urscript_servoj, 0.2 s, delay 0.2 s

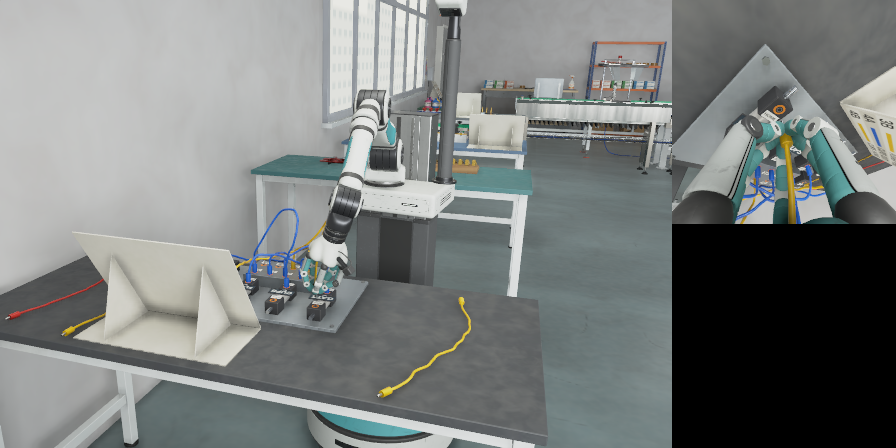R joints -12 52 72 -21 62 111, 705 62 921, -1 -32 -95, 5 -95 32, 9, tips 0 -11 145, 12 -3 146, 9 11 146, -9 10 146, -11 -4 146. Torso joints 704. Base. Camera 1913 684 1499, -87 -41 -29, -43 90 1
servoj([-0.2162, 0.9136, 1.2531, -0.3604, 1.0826, 1.9312])
rq_move(240)
set_thumb([0.000, -0.011, 0.145])
set_index([0.012, -0.003, 0.146])
set_middle([0.009, 0.011, 0.146])
set_ring([-0.009, 0.010, 0.146])
set_little([-0.011, -0.004, 0.146])
set_torso([0.704])
set_base([0.000, 0.000, 0.0000])

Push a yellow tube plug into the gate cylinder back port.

servoj([-0.2167, 0.9146, 1.2565, -0.3611, 1.0741, 1.9329])
rq_move(225)
set_thumb([0.000, 0.011, 0.130])
set_index([-0.019, 0.006, 0.120])
set_middle([-0.011, -0.016, 0.120])
set_ring([0.013, -0.017, 0.119])
set_little([0.020, 0.006, 0.119])
set_base([0.000, 0.000, -0.0001])
